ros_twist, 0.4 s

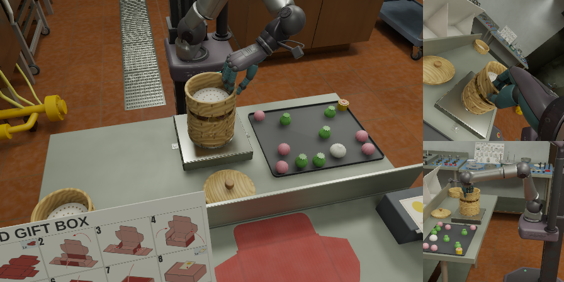R 543 49 204, 4 -24 -97, 17 -95 24, 3, tips 15 36 124, 20 57 126, 4 52 124, -13 50 122, -28 56 109. Base. Camera 1258 -171 775, -68 14 -72, 21 98 0

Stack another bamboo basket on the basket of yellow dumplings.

twist: {linear: {x: 0.010, y: -0.001, z: -0.032}, angular: {x: 0.00, y: 0.00, z: 0.00}}
gripper: {position: 0.000}
thumb: {thumb_x: 0.000, thumb_y: 0.000, thumb_z: 0.000}
index: {index_x: 0.000, index_y: 0.000, index_z: 0.000}
middle: {middle_x: 0.000, middle_y: 0.000, middle_z: 0.000}
ring: {ring_x: 0.000, ring_y: 0.000, ring_z: 0.000}
little: {little_x: 0.000, little_y: 0.000, little_z: 0.000}
cmd_vel: {linear: {x: 0.000, y: 0.000}, angular: {z: 0.000}}
